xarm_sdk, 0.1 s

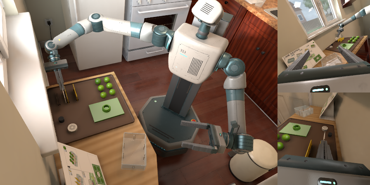R 638 -565 102, 49 69 -53, 82 -57 1, 2. L 608 161 262, 36 -93 -7, -90 -33 -29, 128. Base. Camera 1144 147 1041, -60 -26 -75, -51 85 11
right.set_servo_cartesian([638.4, -565.0, 102.1, 179.1, -57.9, 55.9])
right.set_gripper_position(11)
left.set_servo_cartesian([607.7, 160.9, 262.3, -104.5, -72.6, -144.8])
left.set_gripper_position(850)
base.move(0.0, 0.0, 0.0)

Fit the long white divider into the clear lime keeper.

right.set_servo_cartesian([613.1, -548.7, 122.6, 179.3, -58.1, 56.0])
right.set_gripper_position(0)
left.set_servo_cartesian([607.8, 160.9, 262.2, -104.4, -72.6, -144.8])
base.move(0.0, -0.1, 0.0)
